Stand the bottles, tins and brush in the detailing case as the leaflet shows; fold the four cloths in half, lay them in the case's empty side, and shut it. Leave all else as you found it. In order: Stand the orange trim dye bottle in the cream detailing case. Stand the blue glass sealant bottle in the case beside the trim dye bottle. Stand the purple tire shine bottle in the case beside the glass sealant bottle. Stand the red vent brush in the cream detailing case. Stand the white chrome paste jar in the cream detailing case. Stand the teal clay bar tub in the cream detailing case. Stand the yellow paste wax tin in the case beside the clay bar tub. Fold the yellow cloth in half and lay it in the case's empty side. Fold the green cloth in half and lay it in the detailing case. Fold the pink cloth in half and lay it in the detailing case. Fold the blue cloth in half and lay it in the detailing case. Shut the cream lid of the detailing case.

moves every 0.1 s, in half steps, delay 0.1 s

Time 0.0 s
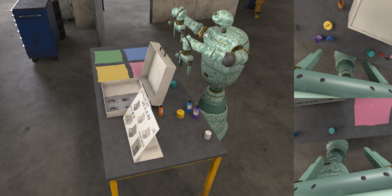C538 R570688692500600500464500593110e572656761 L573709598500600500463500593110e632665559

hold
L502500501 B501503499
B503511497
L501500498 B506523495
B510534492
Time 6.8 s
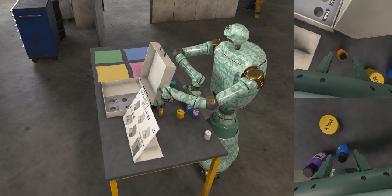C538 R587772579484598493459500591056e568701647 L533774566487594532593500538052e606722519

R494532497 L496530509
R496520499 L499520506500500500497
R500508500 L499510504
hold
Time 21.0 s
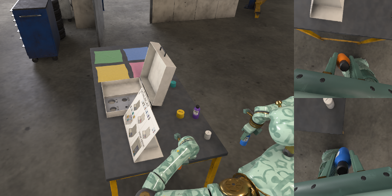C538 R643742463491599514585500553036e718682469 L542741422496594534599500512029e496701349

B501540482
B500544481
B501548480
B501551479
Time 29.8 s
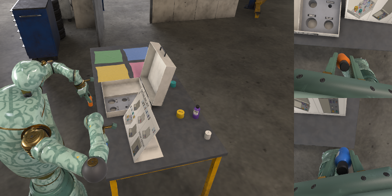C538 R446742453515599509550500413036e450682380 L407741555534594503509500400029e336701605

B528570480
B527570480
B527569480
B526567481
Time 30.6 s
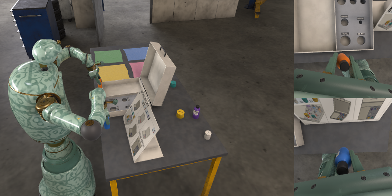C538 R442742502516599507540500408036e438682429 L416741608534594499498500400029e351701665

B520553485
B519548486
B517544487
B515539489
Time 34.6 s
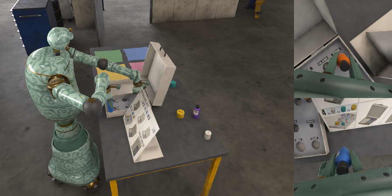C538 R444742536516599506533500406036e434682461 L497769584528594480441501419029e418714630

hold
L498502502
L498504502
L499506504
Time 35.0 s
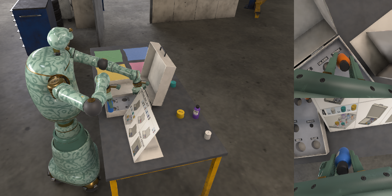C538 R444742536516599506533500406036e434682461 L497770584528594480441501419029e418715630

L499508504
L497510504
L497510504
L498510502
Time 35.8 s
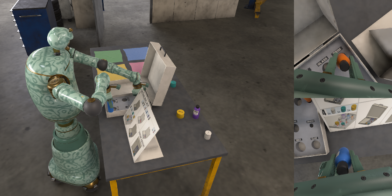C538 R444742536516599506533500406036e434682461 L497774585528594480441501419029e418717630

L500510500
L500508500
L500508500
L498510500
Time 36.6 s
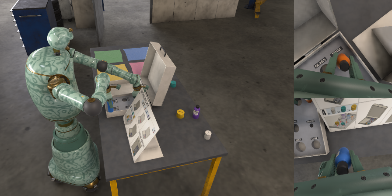C538 R444742536516599506533500406036e434682461 L497779584528594480441501419029e417718628

L498510502
L498512502
L500498500
hold
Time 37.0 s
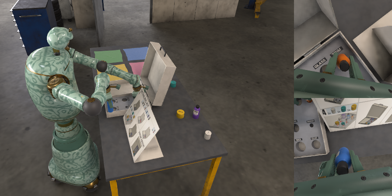C538 R443742536516599506533500406036e434682461 L496780585529594480441501419029e417719628

L500498500
hold
hold
hold
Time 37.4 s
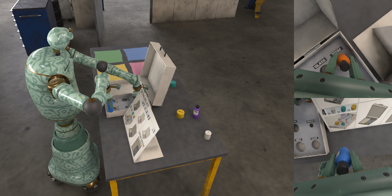C538 R444742536516599506533500406036e434682461 L497780585528594480441501419029e417719628

L498500500500500500517
hold
hold
hold
hold
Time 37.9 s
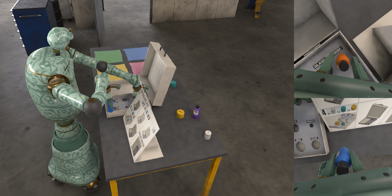C538 R444742536516599506533500406036e434682461 L496780584528594480441501419046e417719628

hold
L495484503
L491468506
L483444513
L476426518500498502500
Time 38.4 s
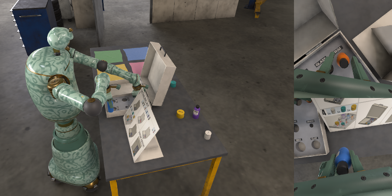C538 R444742536516599506533500406036e434682461 L495775585528594480441501419046e417718633

L468418526500496502500
L459422533500490502505
L447434545501482504500
L436446555502476509510e485478577
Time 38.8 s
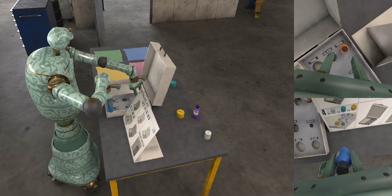C538 R444742536516599506533500406036e434682461 L488759591529594482446500416046e415716648

L431454560502472509500e483472576
L429458562502468509514
L429464562502468511500
L429468564502468511500
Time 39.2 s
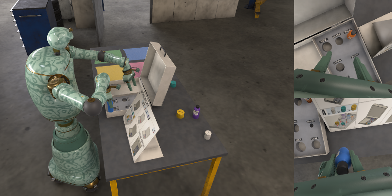C538 R444742536516599506533500406036e434682461 L476751602528595488462500407060e412712660

L429476562502466511500
L427484561500466510504
L429490562500466508500
L429492562500464508500
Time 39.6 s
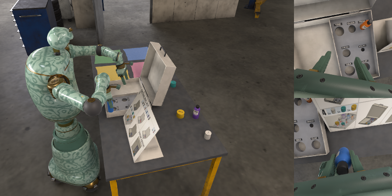C538 R444742536516599506533500406036e434682461 L461745615524597495485499401064e405705674

L429492562500464508500
L427492561500464508503
L427492561498464508500
L429492560498466508500e442480548
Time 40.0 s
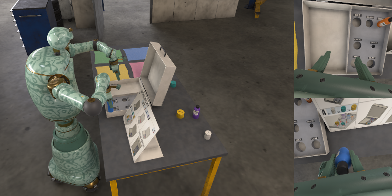C538 R444742536516599506533500406036e434682461 L444743629520598501514499401067e392698689

L429492560500466508500e441482543
L436492555500468508500
L451492541499476506500
L466496526499484506503
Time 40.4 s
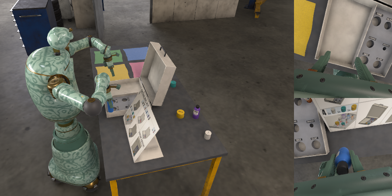C538 R444742536516599506533500406036e434682461 L432742640515599505534499406067e383695696

L483498513
hold
L500500500500498500500
hold
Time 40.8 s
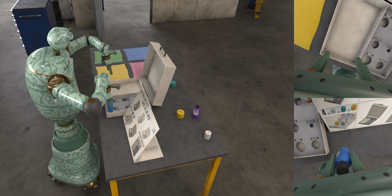C538 R444742536516599506533500406036e434682461 L428741643512599505541500409070e378694698

hold
hold
R506500513
R513502529500498500500
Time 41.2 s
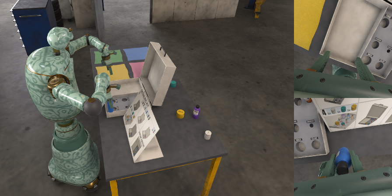C538 R444742536516599506533500405036e434682461 L428742643512599505542499409070e378694698

R525506552500496500500
R535510572500494500500
R541514585500492500500
R542514590500492498500
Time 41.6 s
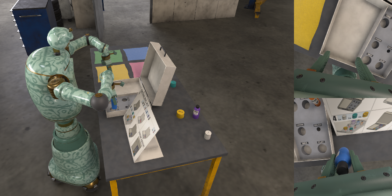C538 R450743549516599506536500407036e441682471 L428742643512599505542500409070e378694698

R543512592500492498500
R543512592500492498500 L498498500
R543512592502492500500
R546514590502492500500
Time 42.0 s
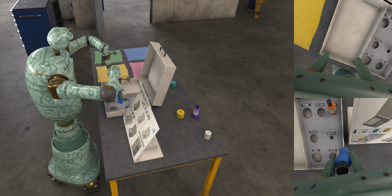C538 R460747570515599507542500409036e450683495 L428741643512599505542500409070e378694698

R551516585500492498500
R556520578500492498500
R564526569502490498500
R572532561502488498500
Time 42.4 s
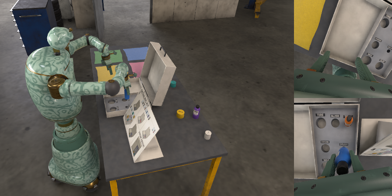C538 R471751587514599508547500412036e452687512 L428741643512599505542499409070e378694698

R577536554500488498500
R576538551500488498500
R569544544502490498500
R559550534502492498500
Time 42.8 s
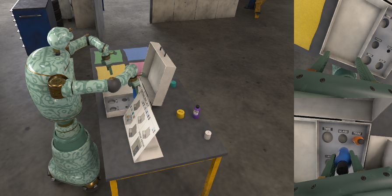C538 R485759597514599509554500416036e451691524 L428741643512599505542500409070e378694698

R539544518
R523532508
R512516502
hold
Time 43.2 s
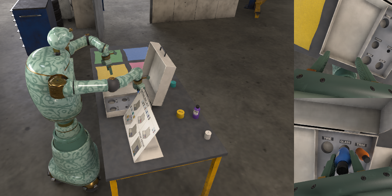C538 R493767601514599510556500417036e448698535 L428741643512599505542499409070e378694698

hold
hold
R500500500
R500502500
R500504500500502500500
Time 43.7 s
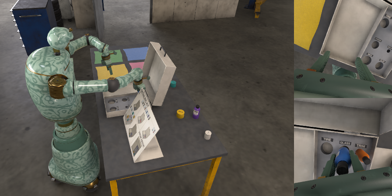C538 R493768601514599510556500417036e448698535 L428741643512599505542499409070e378694698

R500506498500504500500
R500506498500506500500
R500508498500506500500
R500508498
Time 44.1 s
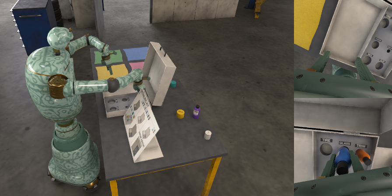C538 R493769601514599509553500415036e448699535 L428741643512599505542499409070e378694698

R500510498500502500500
R500508498
R500510500
R498510500
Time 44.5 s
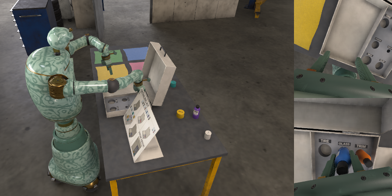C538 R494772600514599509552500415036e447701536 L428741643512599505542499409070e378694698

R498510500
R500508500
R500510500
R498510500
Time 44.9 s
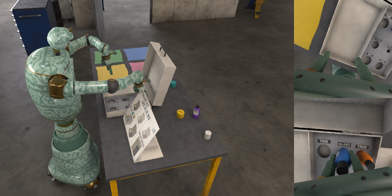C538 R493774601514599509552500415036e447702537 L428741643512599505542499409070e378694698

R498510500
R500510500
R500510500
R498510498
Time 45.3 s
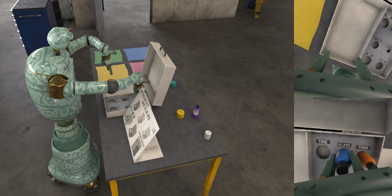C538 R493777601514599509552500415036e446704538 L428741643512599505542499409070e378694698

R498510498
R500508500
R500498500
hold
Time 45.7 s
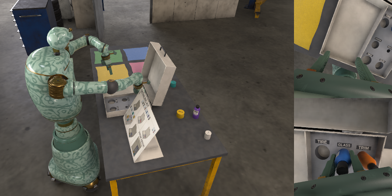C538 R493777601515599509552500415036e446704538 L427741643512599505542499409070e378694698

hold
hold
hold
R498498500500500500497
R498500500500502500513
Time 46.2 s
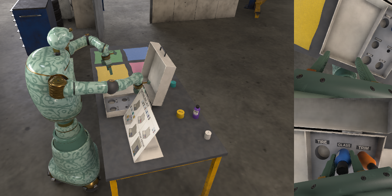C538 R493777601514599509552500415036e446704538 L428741643512599505542499409070e378694698

hold
hold
hold
hold
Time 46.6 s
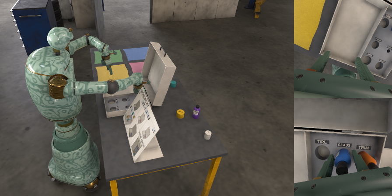C538 R493778601514599509551500414049e446704538 L428741643512599505542499409070e378694698

hold
R498484498
R495468495
R491444492500498500500
R487424491
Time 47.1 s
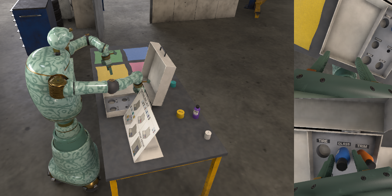C538 R492771600514599509552500415049e448700534 L428742643512599505542499409070e378694698

R482416488500500500500
R473418483500504500500
R459432470500508500500
R445446459498512500500
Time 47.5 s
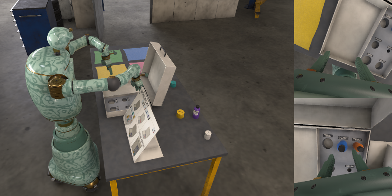C538 R487755596515598509550500413049e451689525 L428742643512599505542499409070e378694698

R434458451498516502500
R429462445500518502500
R429468444500520500500e501480431
R430470440500518500500
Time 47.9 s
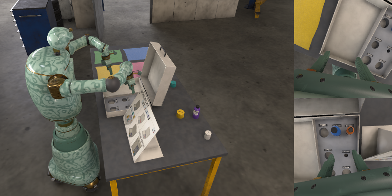C538 R473747585517598507539500408049e452682510 L428742643512599505542499409070e378694698

R436478433500516502500
R441484425500514502500
R446490420498514502500
R449492417498512502500
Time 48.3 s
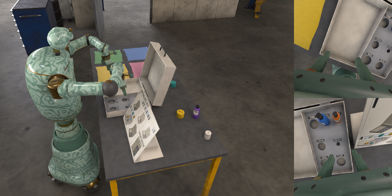C538 R461743570518598505529500404049e450679495 L428741643512599505542499409070e378694698

R449494415500512502500
R449496417500512502500
R452496419498512502500
R455494426498510502500
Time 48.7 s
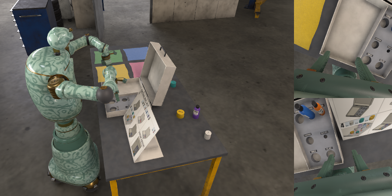C538 R452742555518598504522500402049e446679483 L428741643512599505542499409070e378694698

R464496442500508502500
R477498461500506500500
R491498482
R497498495
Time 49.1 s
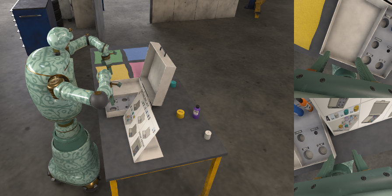C538 R445741544518598503516500401049e441678471 L427741643512599505542499409070e378694698

R498500500
hold
hold
hold
B500499500
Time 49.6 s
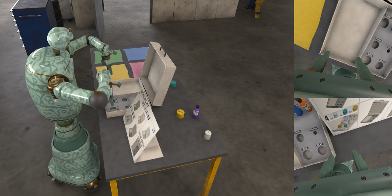C538 R445741544518598503516500401049e441678471 L428741643512599505542499409070e378694698

B499497501
B497494502
B496490503
B495486504
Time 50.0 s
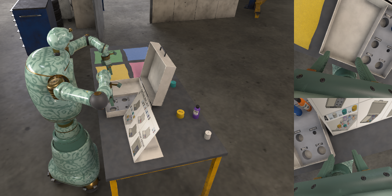C538 R445741542518598503517500401049e441678469 L427742641512599505542499409070e377694696

B494482505
B493479506
B491476507
B490473507
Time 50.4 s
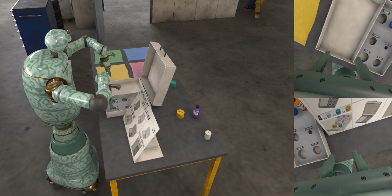C538 R445741535518598503518500402049e442678461 L425742634512599505544499410070e374694688

B489470508
B488467509
B487463511
B486461511
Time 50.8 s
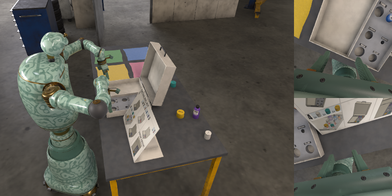C538 R444741525518598504521500402049e442678453 L422742623512599505546499411070e371694678

B485459512
B485457512
B484454513
B483452513
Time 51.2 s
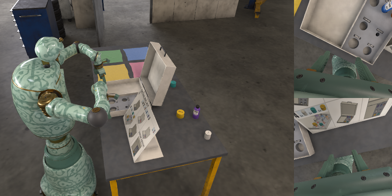C538 R444741508517598504525500403049e445678434 L418742605512599506549499413070e364694655

B482450514
B482449514
B482448515
B481448515
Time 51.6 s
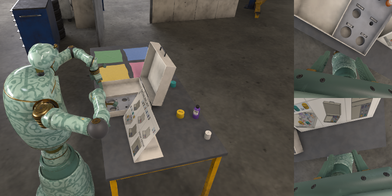C538 R444741489517598505529500404049e449678415 L414741585512599507553499415070e358694633

B481446515
B481445515
B481445516
B480445516
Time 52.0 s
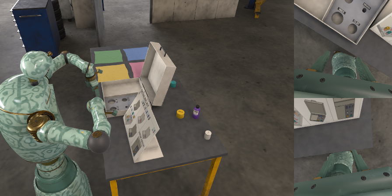C538 R445741469517598506533500406049e453678396 L411741564511599507556499417070e353694610

B480445516
B481446515
B481446515
B481447515
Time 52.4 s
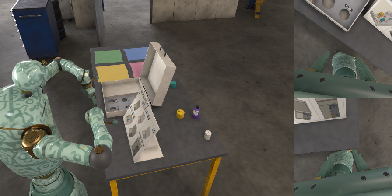C538 R447741452517598507537500407049e457678382 L409741545511599508560499420070e350694592

B481448515
B482449514
B483451513
B483452513
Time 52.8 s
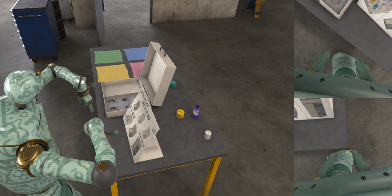C538 R450741431516598507541500409049e465678359 L408741523511599508563499423070e346694563

B484455513
B485457512
B486459512
B486461511
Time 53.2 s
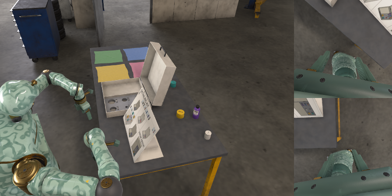C538 R453741417516598508544500410049e469678348 L408741507510599508566499425070e345694548

B487465510
B488468509
B489470509
B490473508
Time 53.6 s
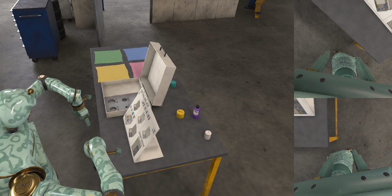C538 R456741405516598508547500412049e474678335 L408741494510599509568499427070e344694532

B492476506
B493480505
B494483505
B495486504
